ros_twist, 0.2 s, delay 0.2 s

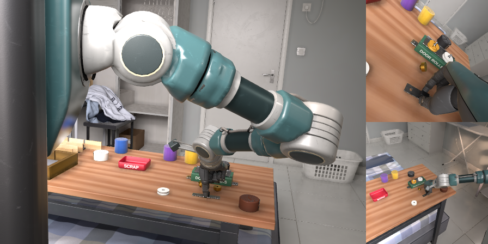R 497 -372 17, 7 -2 -100, 94 -33 7, 0, tips 15 38 125, 17 59 125, 6 45 63, -10 43 56, -22 42 51. Camera -478 -177 432, 97 -11 -20, -10 -99 6

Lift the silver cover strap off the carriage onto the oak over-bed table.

twist: {linear: {x: 0.000, y: 0.000, z: 0.000}, angular: {x: 0.00, y: 0.00, z: 0.00}}
gripper: {position: 0.001}
thumb: {thumb_x: 0.000, thumb_y: -0.025, thumb_z: 0.005}
index: {index_x: -0.001, index_y: 0.020, index_z: 0.005}
middle: {middle_x: 0.000, middle_y: 0.000, middle_z: 0.000}
ring: {ring_x: 0.000, ring_y: 0.000, ring_z: 0.000}
little: {little_x: 0.000, little_y: 0.000, little_z: 0.000}
